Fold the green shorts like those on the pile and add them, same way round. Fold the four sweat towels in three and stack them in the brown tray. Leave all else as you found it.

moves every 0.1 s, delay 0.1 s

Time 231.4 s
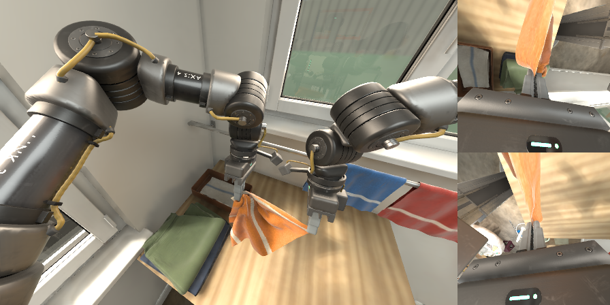C539 R550599294500595469545527585002e608511300 L506599318494596472455473415004e451515321 E503539

R500509500501500500500 L500509500
R501518500 L501518500501500500500
R502525500502500499500 L501524500502500499500
R502524501502500499500 L502524501
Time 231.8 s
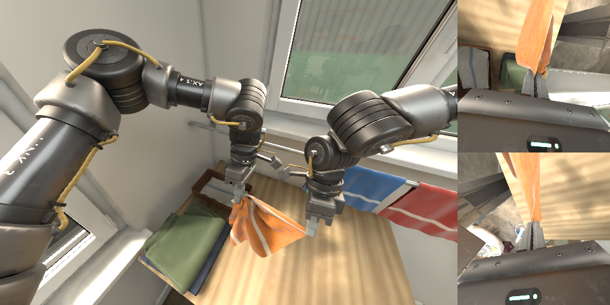C539 R550604294500596470545526585002e608513302 L506604318494596473455473415004e451517323 E503539

R502525501502500499500 L501524500502500499500
R501525500502500499500e494514511 L501525500502500499500
R502525500502500499500 L502525500503500499500
R503525500503500499500 L502526501503500499500
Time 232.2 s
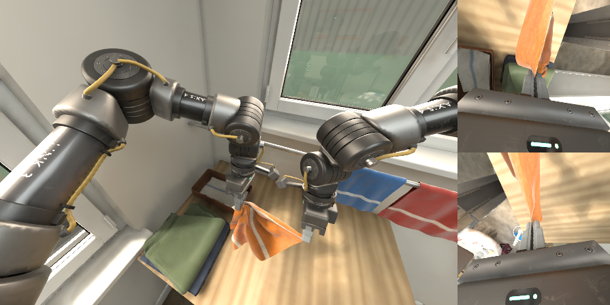C539 R551614294502596473546523586002e606519306 L507613318495597476454477414004e451524325 E503539

R504526502504500499500 L503526502504500498500
R504526504505500498500 L504526504504500498500
R506526508506500498500 L506525507505500497500
R508526511507500498500 L507525510506500497500
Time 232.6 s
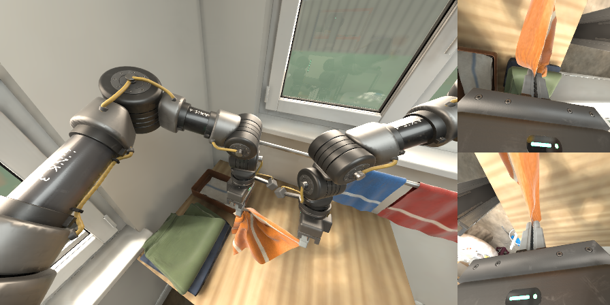C539 R552624296503598478546518587002e604526310 L508624319497598481454482413004e452530327 E503539

R510526514508500498500 L509525514507500497500
R511526516508501498500 L511526517507500497500e510514501
R512525518508500498500 L512525519507500497500
R512525519508500498500e502516504 L512525519508500497500
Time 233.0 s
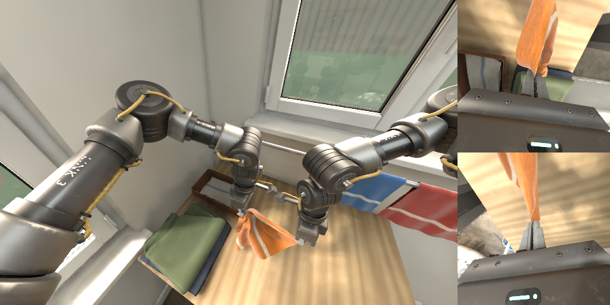C539 R556634301506599488547508588002e604534313 L512634325501599490453491412004e455537328 E503539

R512525519508500498500e502517503 L511525519508500497500
R511525517507500498500e502519503 L511526517507500497500
R511525517507500499500e504521501 L510525518506500497500
R511525518507500499500 L511524517506500497500
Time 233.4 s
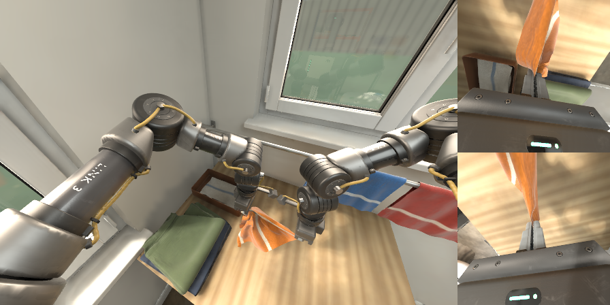C539 R561644308508600497547498588002e605541314 L517644332505600499453501412004e459543329 E503539

R511525518507500499500 L511524518507500497500
R511524518507500498500 L511524518507500497500
R511524517507500498500 L510525518506500498500
R510524517507500499500e509526497 L510524517506500498500
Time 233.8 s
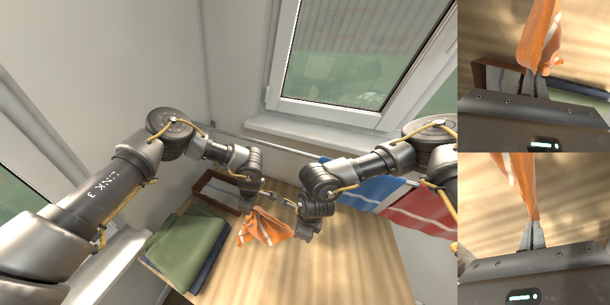C539 R565654315510599506547490588002e607549315 L521654339508599507453510412004e462551328 E503539

R510524516506500499500e512530495 L510524516506500498500
R509524516505500500500e511527494 L509524516505499498500e506527498
R509524516504499500500 L509524516504500499500e505533497
R508525516504499500500 L507525515503499500500e507534495
